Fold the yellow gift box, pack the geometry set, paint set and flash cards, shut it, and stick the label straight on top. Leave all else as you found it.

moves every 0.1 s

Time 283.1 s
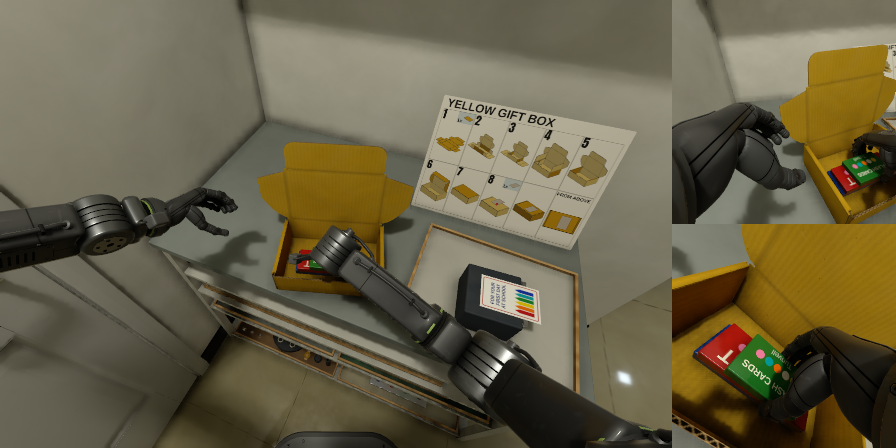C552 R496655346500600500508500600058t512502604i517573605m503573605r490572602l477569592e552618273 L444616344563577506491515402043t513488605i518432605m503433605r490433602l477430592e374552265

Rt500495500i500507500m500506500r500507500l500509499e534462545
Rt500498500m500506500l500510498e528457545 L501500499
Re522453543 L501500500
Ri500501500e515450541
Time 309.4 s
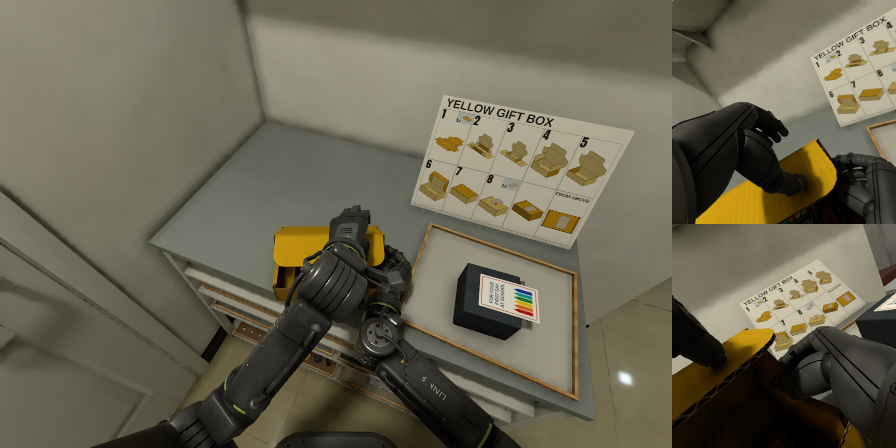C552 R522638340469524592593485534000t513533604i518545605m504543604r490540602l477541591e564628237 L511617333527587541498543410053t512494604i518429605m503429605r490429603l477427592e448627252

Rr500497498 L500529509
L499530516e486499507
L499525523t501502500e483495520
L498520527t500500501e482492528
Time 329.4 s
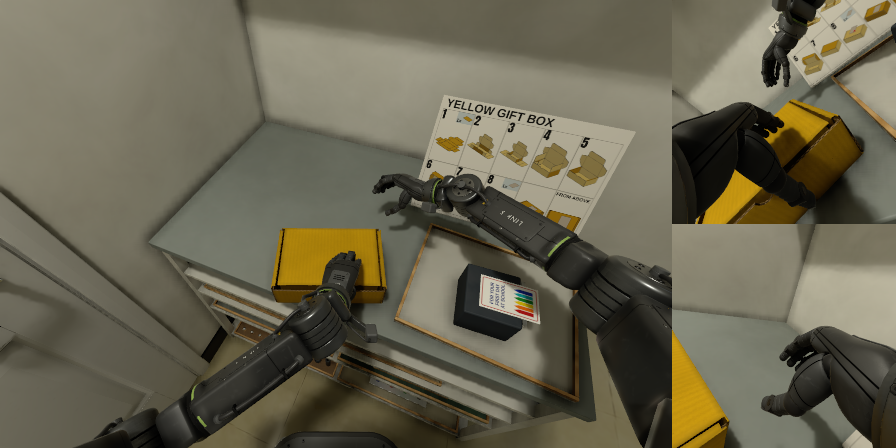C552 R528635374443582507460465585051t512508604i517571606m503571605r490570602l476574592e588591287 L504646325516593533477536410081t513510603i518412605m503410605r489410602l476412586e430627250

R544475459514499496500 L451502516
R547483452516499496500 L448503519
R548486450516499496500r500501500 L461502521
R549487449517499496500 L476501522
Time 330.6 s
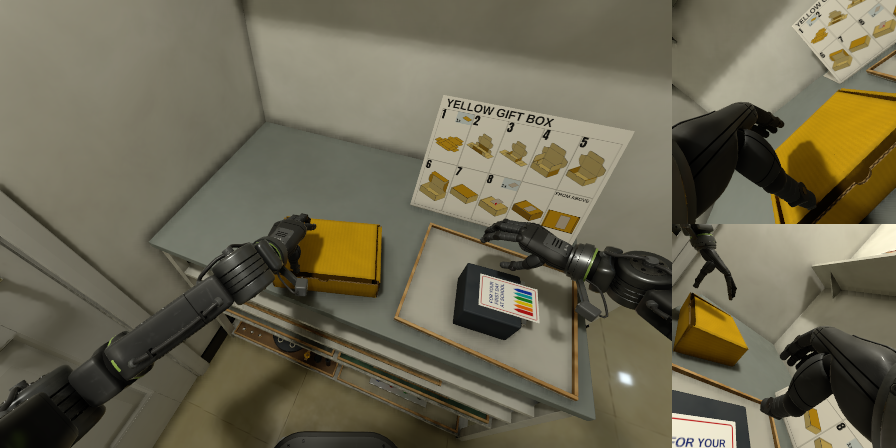C552 R578626329456582537438442554053t512506604i517572605m503572605r490573602l477574592e620582234 L480632340516594530468534412081t513510603i518412605m503410605r489410602l476412586e405614261

R555510458503482487500 L490492522493518507500
R555510457503482487500 L491494522493520508500
R553511457502482487500 L491495522493520508500
R548515461502483487500 L491495522493520508500
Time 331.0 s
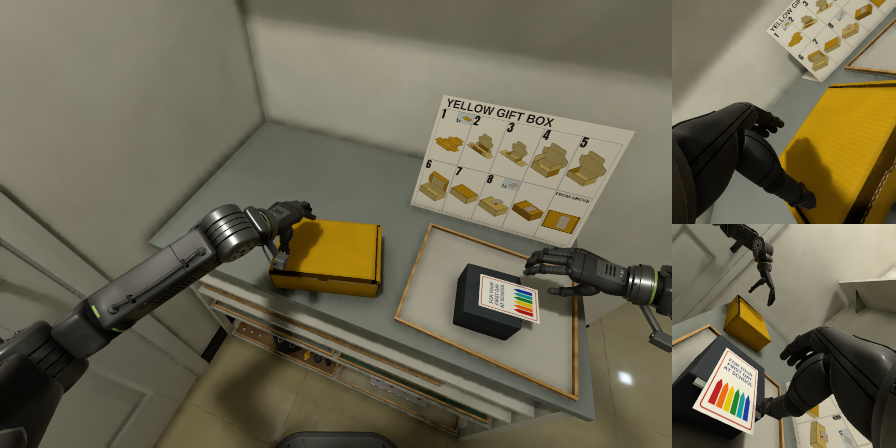C552 R596630315462587532421451537053t512506604i517572605m503572605r490573602l477574592e622575228 L477630347513597519446523419081t513510603i518412605m503410605r489410602l476412586e400604272

R531532473501488491500 L491495522493520507500
R513546486 L491495522493520507500
R501541496 L492496522492520507500
R497523499 L492496522492519508500
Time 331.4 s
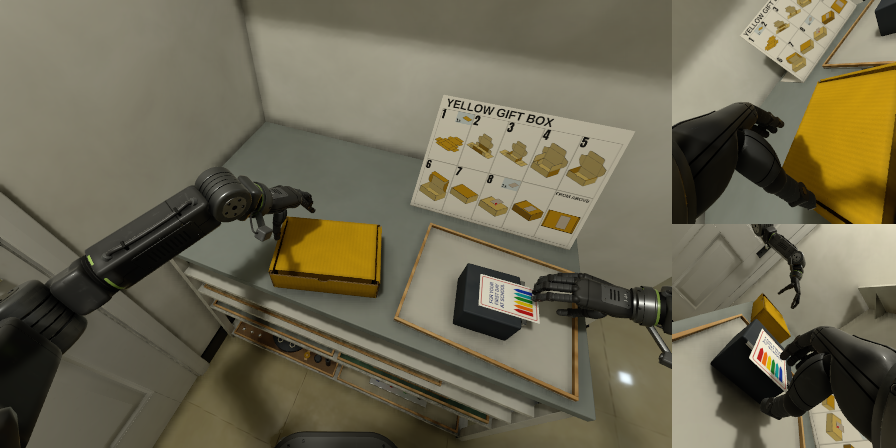C552 R601643310464588530416455530053t512506604i517572605m503572605r490573602l477574592e621580229 L474629354507599508427511432081t513510603i518412605m503410605r489410602l476412586e400595282

R498507499 L492495522493519508500
L492495520494519507500
L495496513496514505500
L497497506
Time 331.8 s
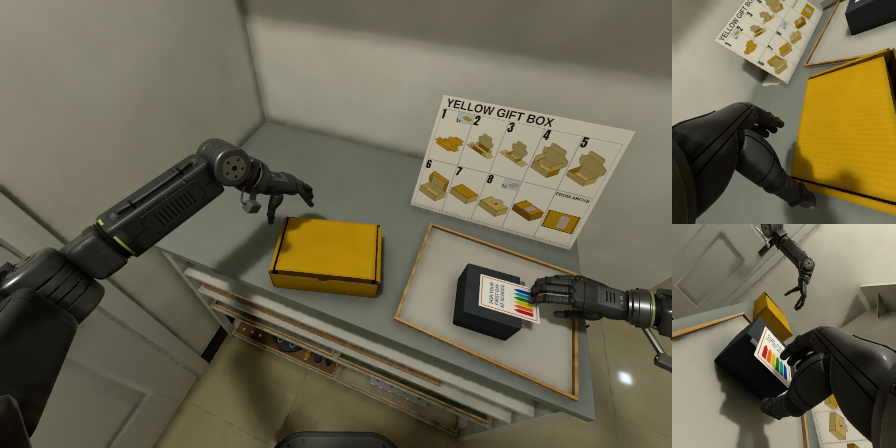C552 R601644310464589529416456531053t512506604i517572605m503572605r490573602l477574592e620581230 L472628360500600501415501447081t513510603i518412605m503410605r489410602l476412586e406589290

L499499501
L499499499500500500500
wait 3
Rt500499500i501502500m500501500
Rt500494501i501507501m500505501r500492499l501496501
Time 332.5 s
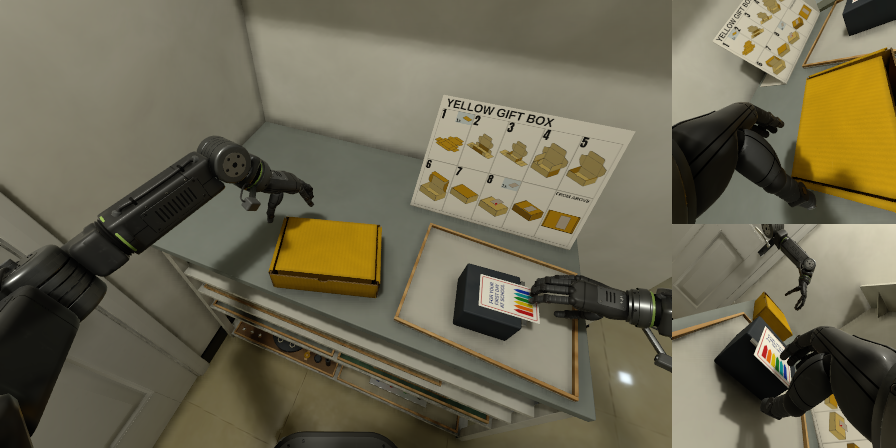C552 R601644310464589529416456531053t512506604i517572605m503572605r490573602l477574592e620581230 L472628360500600500415500448081t513510603i518412605m503410605r489410602l476412586e406589291

Rt500488500i502513500m501511501r501473487l503478499
Rt500486499i502513499m502514500r502462467l506460483
Rt500489498i502509498m502513499r501473460l505464463
Rr501488470l502482461
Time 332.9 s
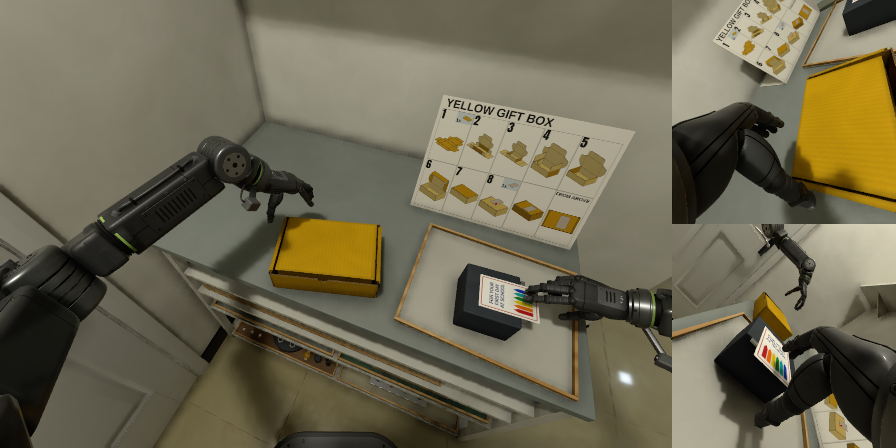C552 R601644310464589529416456531079t512494604i519586605m505584606r491538580l481541584e620581230 L472628360500600500415500448081t513510603i518412605m503410605r489410602l476412586e406589291

hold
Rm500501500l500501493
Rr500500498l501500498
Rr500500498
hold
Rr500500498
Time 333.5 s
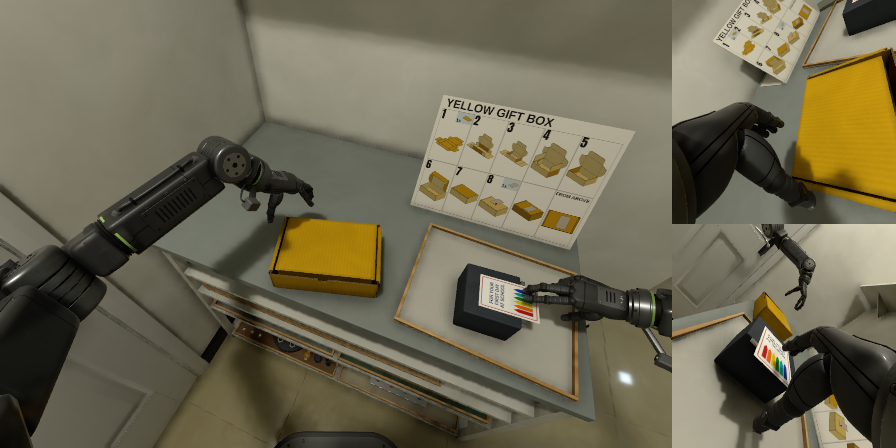C552 R601644310464589529416456531081t512490603i520587605m505590605r491533558l483532551e620581230 L472628360500600500415500448081t513510603i518412605m503410605r489410602l476412586e406589291

Rl500500499
hold
Rl500501499
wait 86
R494500501t500510501i500495500m500495500 Lt500489502i500505501m500505500r500506500l500504502
R488500503t500516501i500489500m500489500 Lt500484502i500511501m500511500r500512500l500508504
R483500504t500516501i500490500m500488500 Lt500484501i500511500m500512500r500513500l500508504
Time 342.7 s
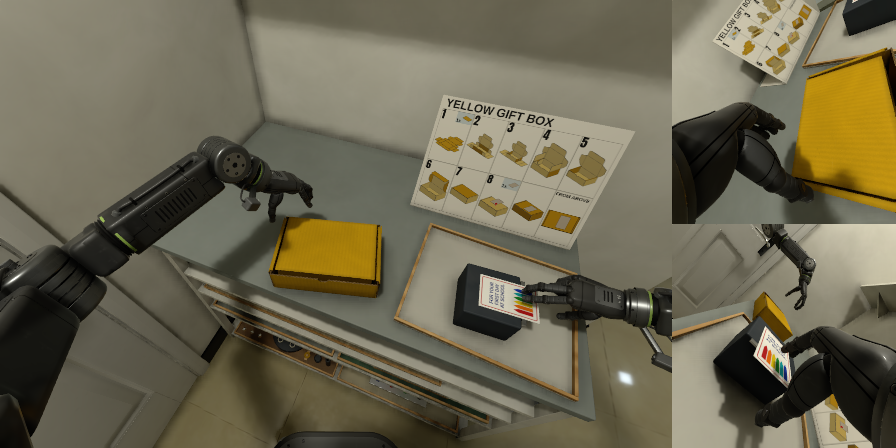C552 R600644310464589530416456531078t512495604i520584606m505587605r491533556l482533550e620581230 L472628360500600500415500448078t513505604i518416606m503413605r489414602l476415587e406589291

R482500504t500514501i500493499m500488500 Lt500488500m500512500r500513500l500506503
R482501505t500507500i500493499m500488500 Lt500489500i500507499m500512500r500513500l501508502
R483500505t500505500i500489500m500488500 Lt500487500i500511500m500512500r500512500l501510502
R487500503t500504500i500490500m500495500 Lt500486500i500512500m500512500r500512500l500511501
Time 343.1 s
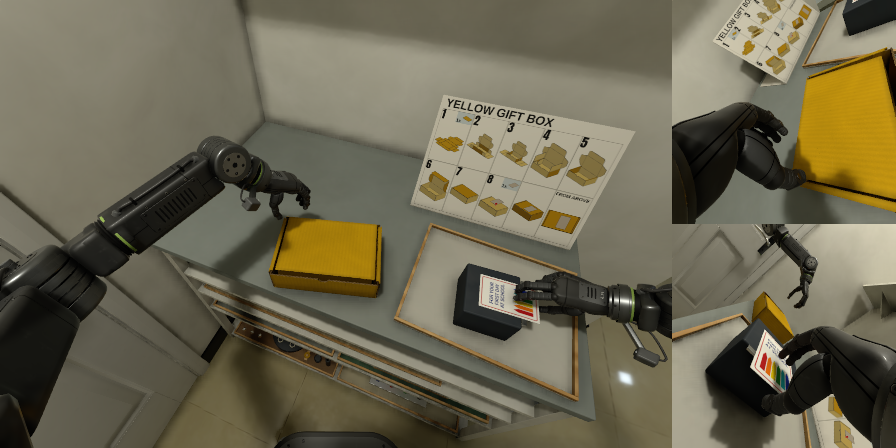C552 R594644313464589529416456531047t512511604i520570605m505569605r491533556l482533550e620582230 L472628360500600500415500448044t513487605i517429605m503431605r489433602l477427592e406589291

Rt500504500i500495500m500495500 Lt500489500i500512500m500512500r500512500l500512500
Rt501504500 Lt500490500i500512500m500512500r500512500l500511500
R499499499t502519496i499491498m500489497r500500498l500500499 Lt500494500i500512500m500512500r500511500l500511500
Rt500502500i500498500m500498500r500500499l500500501 Lt500497500i500506500m500506500r500505500l500511500
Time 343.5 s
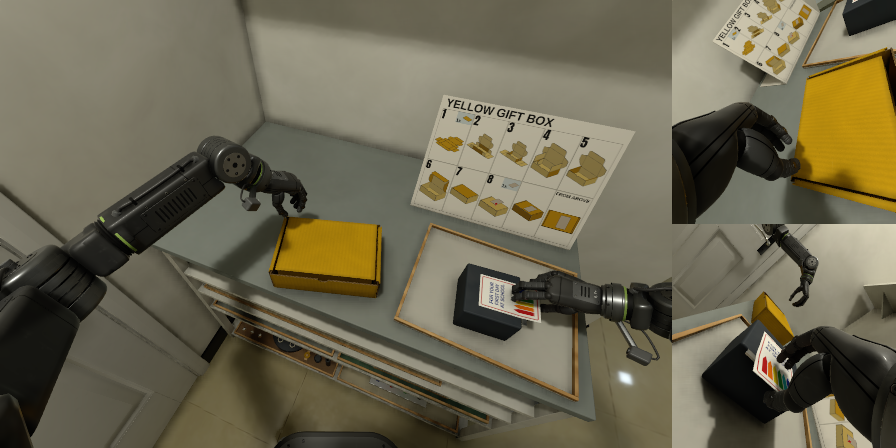C552 R593644313464589529416456531033t513518604i520563605m505563605r491533556l482533549e620582230 L472628360500600500415500448016t513474605i518445606m503446606r489447602l477441592e406589291

Rt500497500i500501500m500501500l500500501 Lt500497500i500506500m500505500r500503500l500505500
Lt500494498i500503499m500502499l500504500
Lt502480492i500511496m500506497r500501500l500502500
L498500499t500495498i500503499m500502499
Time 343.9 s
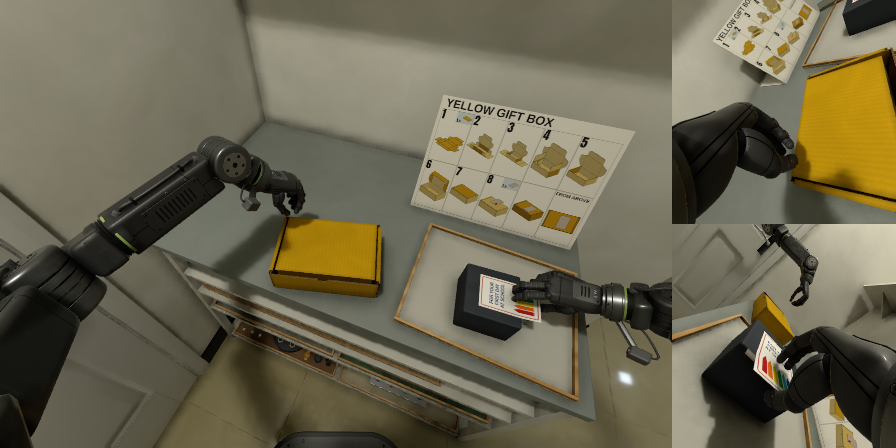C552 R593644313464589529416456531036t513516604i520564605m505564605r491533555l482533550e620582230 L472628360500600500415500448002t513466603i518452604m503451604r489450602l477448592e406589291

Lt501488495i500507498m500504499
Lt503482490i499512495m501505498
Lt503479489i499513495m501506498
L499499499t500511504i500497501m500496502
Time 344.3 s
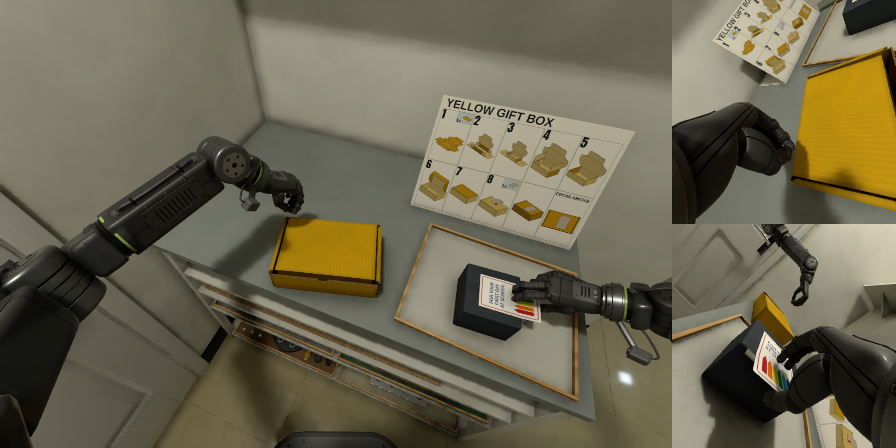C552 R593644313464589529416456531036t513515604i520564605m505564605r491533555l482533550e620582230 L472628360500600500415500448000t513458600i518454604m504455603r489450602l477449592e406589291

Lt500513505
hold
R499498499t500505500i500496500m500496500
R500497499
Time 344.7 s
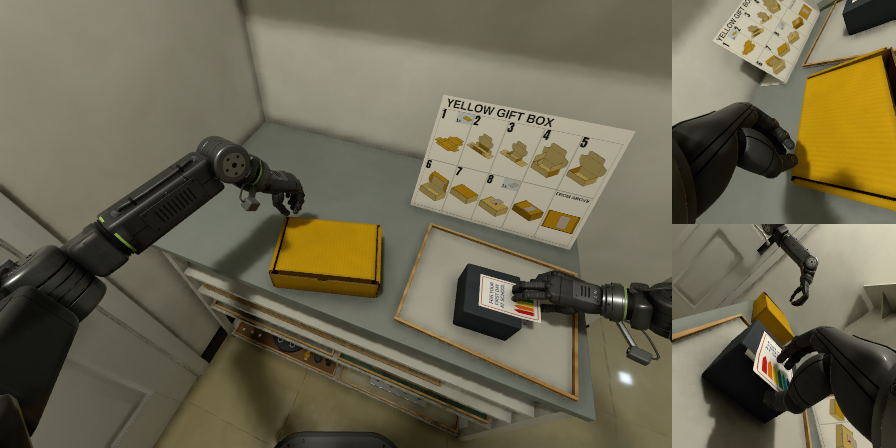C552 R593644313464589529416456531036t513515604i520564605m505564605r491533555l482533550e620582230 L472628360500600500415500448006t513469604i518451605m503451605r489450602l477449592e406589291

R500496499i500495500m500496500
R501495498t500503500i500496500m500496500
R501495498t500503500i500496500m500496500
R501495498i500496500m500496500
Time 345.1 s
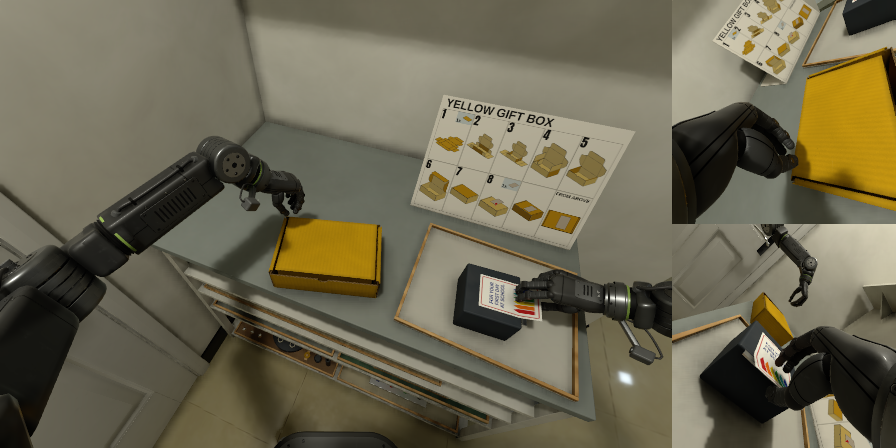C552 R593643313464589530416456531024t513521604i520558605m505558605r491533555l482533550e620581230 L472628360500600500415500448007t513470604i518451605m503451605r489450602l477449592e406589291

Rt500503500i500496500m500496500
R500497499t500503500i500496500m500496500
Rt499503500i500496500m500496500
Rt499503500i500496500m500496500
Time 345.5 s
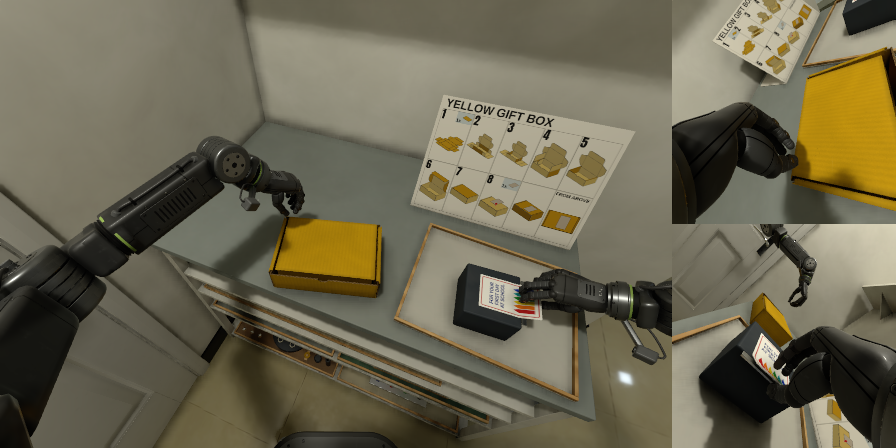C552 R593643313464589529416456531016t513524604i520553605m505553605r491533555l482533550e620581230 L472628360500600500415500448007t513470604i518451605m503451605r489450602l477449592e406589291

Rt500503500i500495500m500496500
Rt500503500i500495500m500496500
Rt500504500i500495500m500496500
Ri500495500m500496500
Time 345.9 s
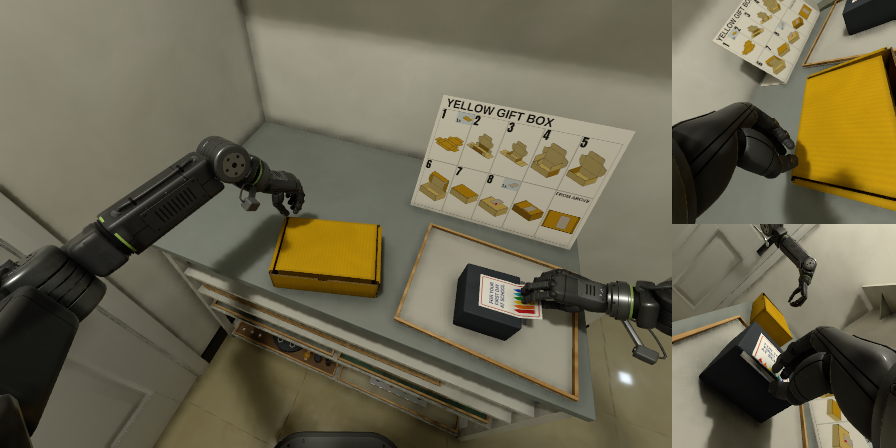C552 R593643313464589529416456531007t513528604i520547605m505548605r491533555l482533550e620581230 L472628360500600500415500448007t513470604i518451605m503451605r489450602l477449592e406589291

Rt500504500i500495500m500496500
Rt500504500i500500499m500496500
Rt500504500i500500499m500496500
Rt500505500m500501500
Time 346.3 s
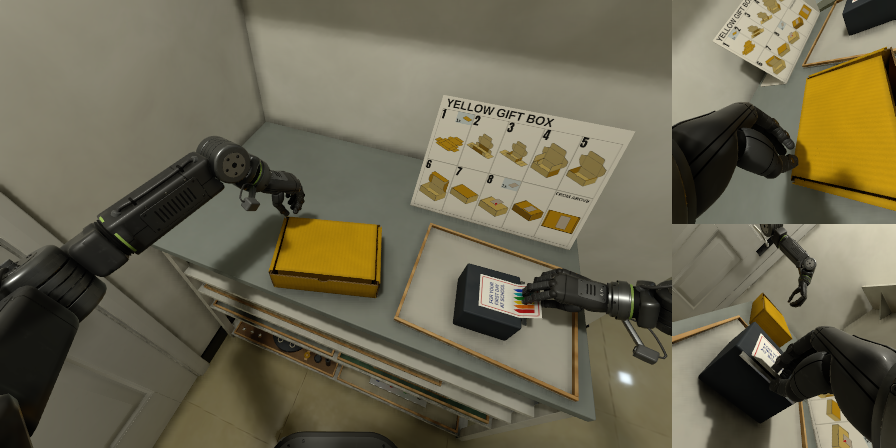C552 R594642313464589530416456531003t512530605i520546605m505545606r491533555l482533550e620581230 L472628360500600500415500448007t513470604i518451605m503451605r489450602l477449592e406589291

Rt502516494i498489497m499492496l500500499
Rt505531483i495481492m498484490r500500498l500500498
Rt507538472i493475486m498477483l501500498
Rr500500497l501500498
